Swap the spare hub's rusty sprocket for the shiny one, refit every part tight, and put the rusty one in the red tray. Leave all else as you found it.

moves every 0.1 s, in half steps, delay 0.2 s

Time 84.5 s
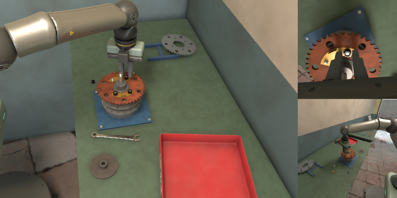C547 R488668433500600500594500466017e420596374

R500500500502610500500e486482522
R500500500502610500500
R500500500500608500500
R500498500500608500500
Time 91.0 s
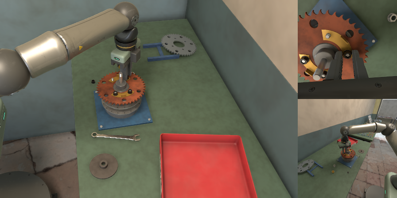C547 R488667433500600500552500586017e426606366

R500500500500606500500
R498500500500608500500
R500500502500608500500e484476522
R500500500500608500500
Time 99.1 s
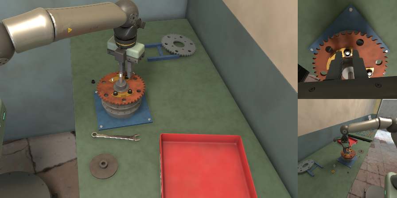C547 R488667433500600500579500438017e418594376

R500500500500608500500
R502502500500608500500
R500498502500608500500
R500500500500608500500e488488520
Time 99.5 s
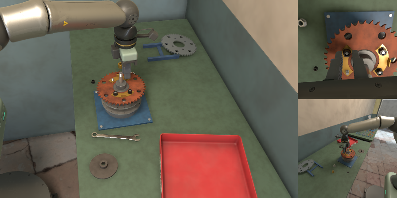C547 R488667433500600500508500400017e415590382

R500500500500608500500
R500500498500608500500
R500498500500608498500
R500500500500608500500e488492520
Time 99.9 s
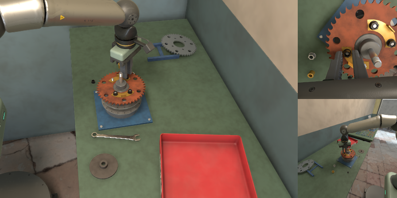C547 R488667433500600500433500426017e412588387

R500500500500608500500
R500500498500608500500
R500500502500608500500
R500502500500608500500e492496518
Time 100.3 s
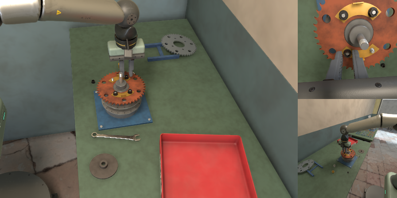C547 R487667433500600500400500499017e410586392

R500500500500608500500
R500504500500592500500
R500512500500564500500
R500514498500536500500
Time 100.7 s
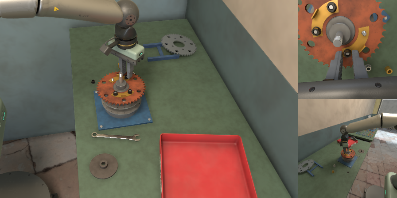C547 R488667433500600500428500569017e408585397

R500508500500514500500
hold
hold
R500500500500500498483
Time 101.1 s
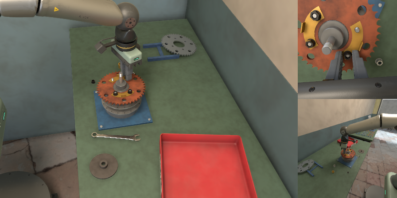C547 R488669433500600500441500580017e408585398

hold
hold
hold
R500500500500490500500
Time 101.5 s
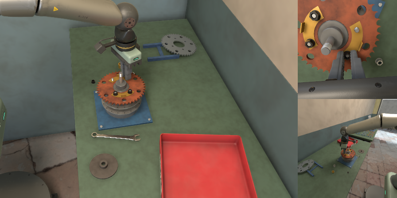C547 R488669433500600500441500580011e408585398

R500500500500474500500
R500500500498448500500e508504486
R500500500498418500500
R500500500500400500500
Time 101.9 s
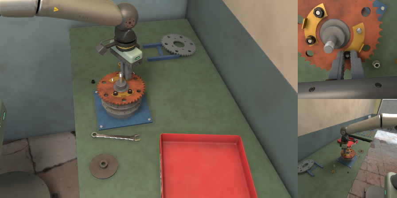C547 R488669433500600500425500566011e408585396

R500500500500396500500
R500500500500396500500
R500500500500394500500e512508474
R500500500500394500500
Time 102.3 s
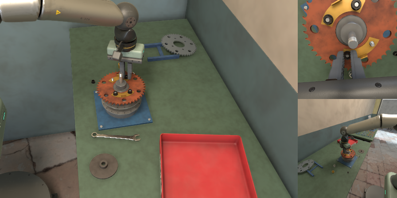C547 R488669433500600500400500495011e410586392

R500500500500396500500
R500500500500396500500
R500500500500394500500e514512472
R500500500500394500500
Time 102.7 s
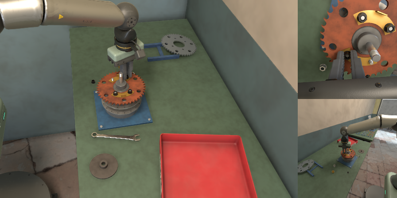C547 R488669433500600500434500425011e412588387

R500500500500396500500
R500500500500396500500
R500500500500394500500e516516472
R500500500500394500500
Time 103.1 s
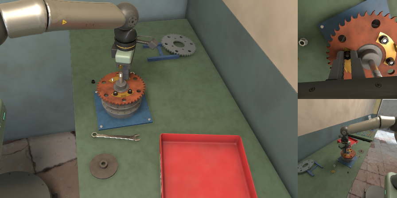C547 R488669433500600500508500400011e415591382

R500500500500396500500
R500500500500396500500e516520474
R500500500500394500500
R500500498500394500500e518524474
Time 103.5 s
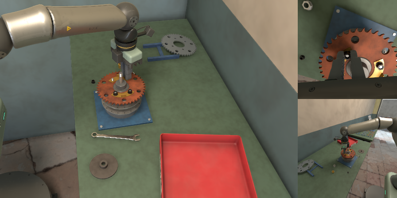C547 R488669433500600500577500436011e419595376

R500500498500394500500
R500500498500396500500e518526476
R500500500500396500500
R500500500500394500500
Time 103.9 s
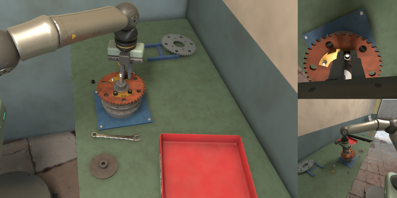C547 R488669433500600500599500511011e423600370

R500500500500394500500e518528478
R500500500500394500500
R500502500500396500500e516530480
R500500500500410498500
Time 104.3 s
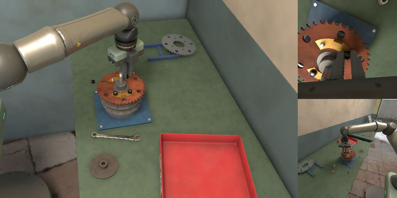C547 R488669433500600500561500579011e427606366

R500500500500434500500
R500498500500462500500
R500496500500484500500
R500494500
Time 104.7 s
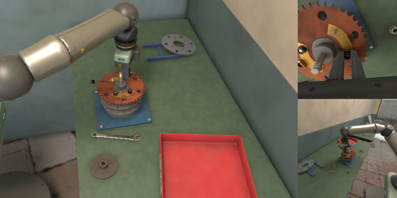C547 R488669433500600500515500599011e429610364

R500496500
hold
hold
hold
R500488500
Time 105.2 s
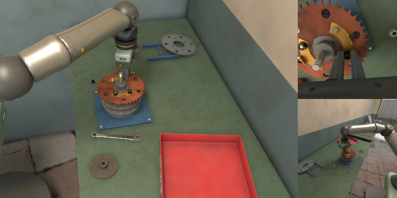C547 R488668433500600500513500599011e429610364

R500476502500502500500e498498502
R498474508500510500500
R496480514500522500500
R494488524500544500500
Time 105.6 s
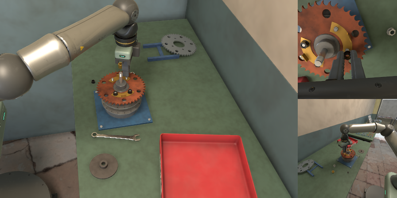C547 R487664433500600500516500599011e428609365

R492496536500566500500
R489502550500584500500e496482542
R489502556500594500500e496482548
R489506558500598500500e495482552
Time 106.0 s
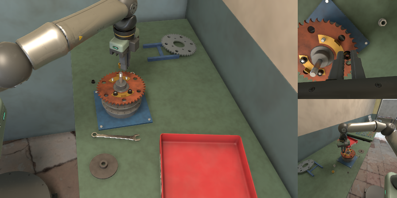C547 R486663441500600500559500581011e427605372

R487514558500600500500e495484552
R487538558500602500500e499492550
R487558558500600500500e504500548
R489574554500594500500e508508548
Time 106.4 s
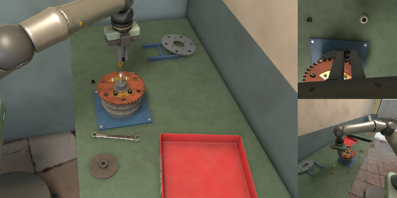C547 R483667454500600500598500518011e426602384

R489582550502586500500e510512544
R492584538502568500500e512518536
R494580524500546500500e514522526
R498566512500524500500e514520514
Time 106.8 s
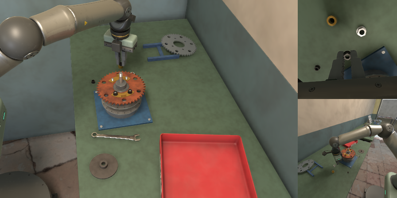C547 R481684464500600500590500457011e429604393

R500548506e512516506
R500528500e508510500
R498516500
R500506500
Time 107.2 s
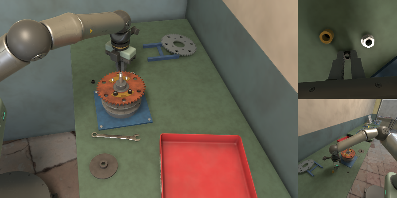C547 R480695466500600500585500447011e432608396

hold
hold
R500500500500500500510
hold
hold
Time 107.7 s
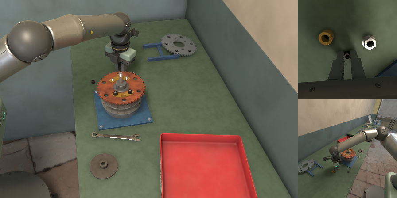C547 R480696466500600500585500448012e432608396

hold
R500498500
R500490500
R500476500
R500456500
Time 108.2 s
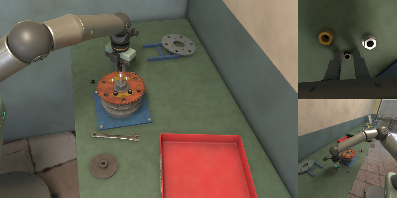C547 R480695466500600500585500448021e431608395

R500438498
R500424494500504500500
R500420486500512500495e476472488
R500422468500524500500e472466478
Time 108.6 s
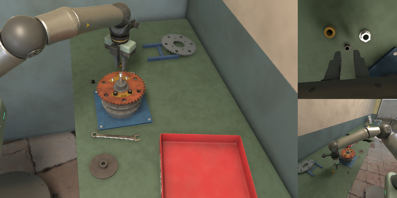C547 R480683466500600500584500446021e428603395

R501426448500538500500e464458470
R501438424500556500500e456454462
R503456410500566500500
R503474410500566500500
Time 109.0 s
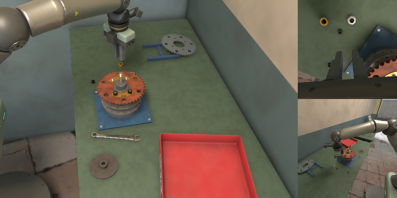C547 R480667455500600500566500425016e420594388

R501490422500560502500
R499504442500544502500
R500514462498528500500
R500524482498514500500
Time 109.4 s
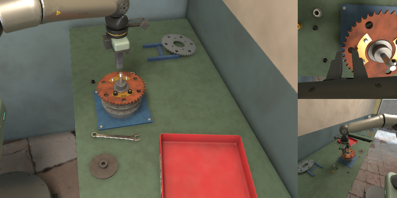C547 R481664438500600501528501404016e411587382

R502532494
R502526500
R500516502
hold
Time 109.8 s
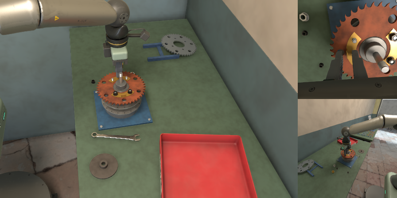C547 R481669435500600500521500402016e412588382

R500502500500500500484
hold
hold
hold
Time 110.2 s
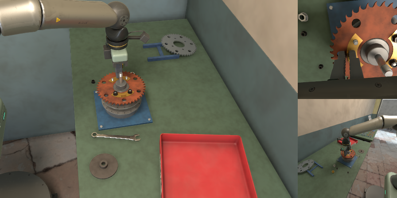C547 R481670435500600500521500402000e412588382

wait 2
R500496500
R500492500
R500486500
R500482500e498498494
R500478500
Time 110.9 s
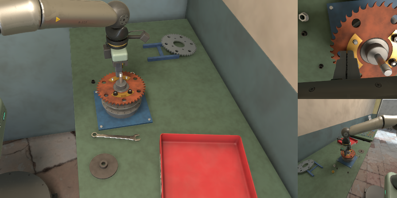C547 R481669435500600500522500402000e411588382

R498476502
R494478512
R488484524
R478492544
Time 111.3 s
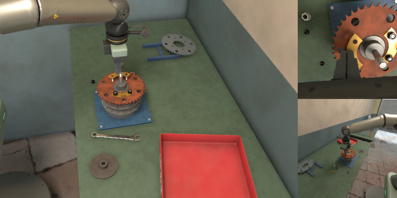C547 R480664436500600500522500402000e410587382

R467500564
R459508580
R455518588e508506538
R455540590e516514540
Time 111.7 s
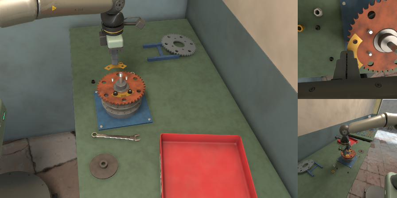C547 R475663447500600500521500402000e410586388

R457562588e522520544
R463576572e524524542
R471580554e524526536
R482582532e526526526
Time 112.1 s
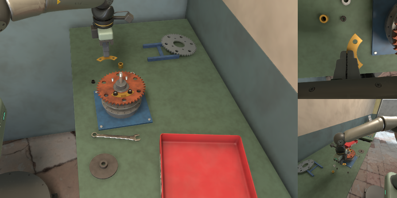C547 R465673466500600500522500402000e415590397

R492578516e526524516
R498564504e520520510
R500546500e514516506
R500528500
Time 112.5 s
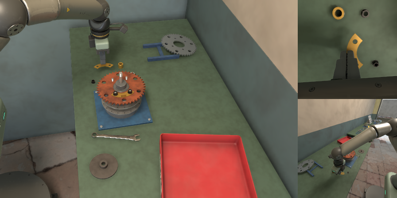C547 R462691473500600500521500402000e420596402

R500514500
hold
hold
hold
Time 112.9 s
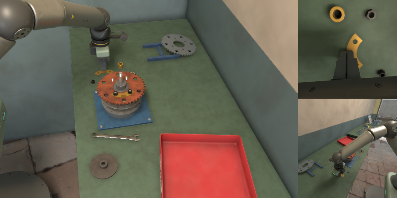C547 R462696473500600500522500402000e421597403

R500502500500500500516
hold
hold
hold
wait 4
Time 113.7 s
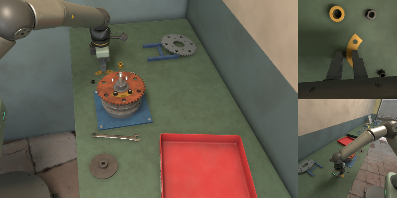C547 R462696473500600500522500402017e421597403

R502492500
R502482500
R502464496500504500500
R504442492500508500500
R510424478500522500500
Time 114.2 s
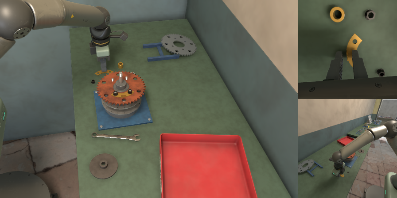C547 R462694473500600500521500402017e420595402

R520418458500542500500
R533418436500564500500e462464468
R541418420500582500500e462468468
R547418410500592500500e462470472
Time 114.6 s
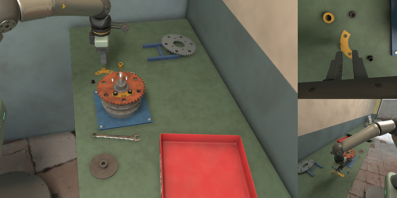C547 R465677466500600500497500400017e412588397

R547416408500596500500e466474478
R549426405500596500500
R549444405500596500500
R549466407500594500500
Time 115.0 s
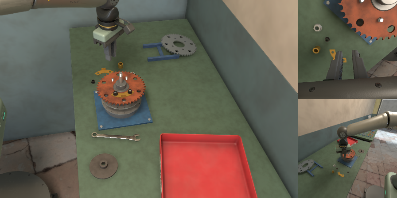C547 R476659446500600500433500426017e404582392

R549484407500594500500
R545500416500586500500
R537512430498572500500
R525526450498552500500e516510488
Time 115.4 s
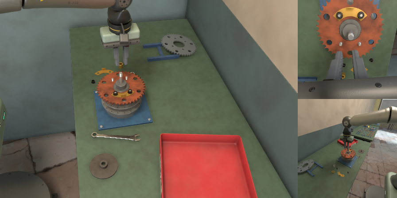C547 R486652425500600501401500488017e404582389

R514546472500530500500
R506550486500514500500
R502540496
R500522500
